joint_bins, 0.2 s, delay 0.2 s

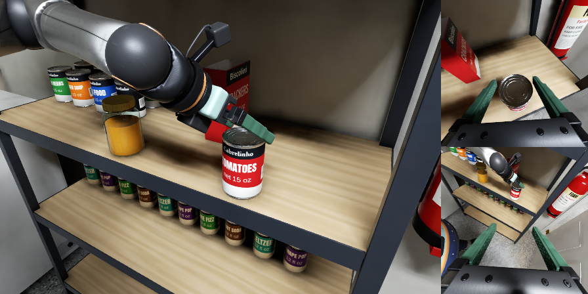R joints 77 46 -34 130 -84 83 10, 366 -68 268, 37 69 -62, 92 -37 13, 80. L joints 104 56 -104 116 -136 83 92, 553 313 121, 70 35 -62, 46 -89 1, 80. Torso joints 323. Camera 395 -87 319, 23 85 -48, 96 -27 0

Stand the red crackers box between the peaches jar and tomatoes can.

128 128 128 128 128 128 128 255 130 146 121 146 110 129 142 255 128
